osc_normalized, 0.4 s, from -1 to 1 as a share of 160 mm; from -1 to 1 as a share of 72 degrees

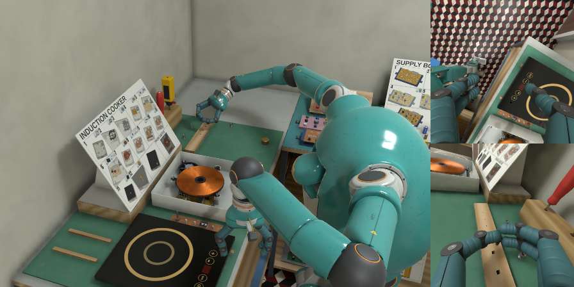R 529 -529 75, 61 67 -42, 79 -53 31, 0, tips 0 -10 129, 12 4 129, -12 7 131. L 341 292 198, -1 0 -100, 98 18 -1, 78, tips 0 48 146, 12 -47 147, -12 -47 147. Base. Camera 366 1004 976, 5 -83 -55, -100 -7 1

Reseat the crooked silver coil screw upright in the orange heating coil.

[0.007, -0.003, -0.129, 0.003, -0.002, 0.000, 0.99, 0.000, 0.000, 0.000, 0.000, 0.000, 0.000, 0.000, 0.000, 0.000, 0.000, 0.000, 0.000, 0.000, 0.000, 0.000, -0.24, 0.000, 0.000, 0.000, 0.000, 0.000, 0.000, 0.000, 0.000, 0.000, 0.000, 0.000, 0.000]
